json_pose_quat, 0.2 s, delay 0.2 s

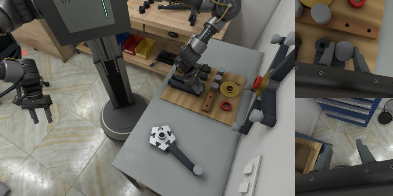R 410 -336 172, 56 -13 -82, -23 -97 0, 56. L 390 471 67, 37 40 -84, 74 -68 0, 40. Camera 896 90 884, -54 9 -83, 25 97 -7
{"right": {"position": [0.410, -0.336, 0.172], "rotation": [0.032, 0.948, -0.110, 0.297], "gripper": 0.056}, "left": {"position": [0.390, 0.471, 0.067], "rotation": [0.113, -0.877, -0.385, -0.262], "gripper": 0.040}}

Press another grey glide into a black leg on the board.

{"right": {"position": [0.412, -0.333, 0.173], "rotation": [0.033, 0.948, -0.109, 0.296]}, "left": {"position": [0.393, 0.466, 0.067], "rotation": [0.114, -0.878, -0.385, -0.260], "gripper": 0.028}}
